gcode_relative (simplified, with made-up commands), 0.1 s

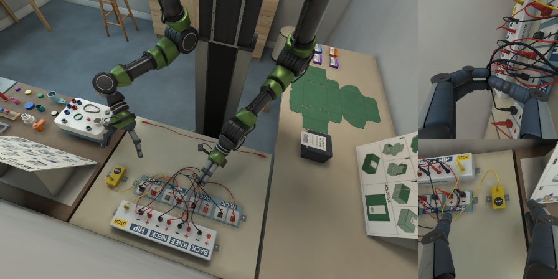R 405 -258 142, 59 2 -80, 0 -100 -2, 126, tips 0 -75 145, 12 74 147, -12 74 147. L 448 63 138, 95 -29 -13, -17 -14 -97, 0, tips 0 9 126, 12 -8 130, -12 -8 130. Base. Camera 664 124 810, -52 -10 -85, -28 96 6

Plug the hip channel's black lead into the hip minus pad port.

T2 G91 G1 X2.1 Y-7.3 Z0.0 A-3.5 B-0.5 C0.9 S0.0
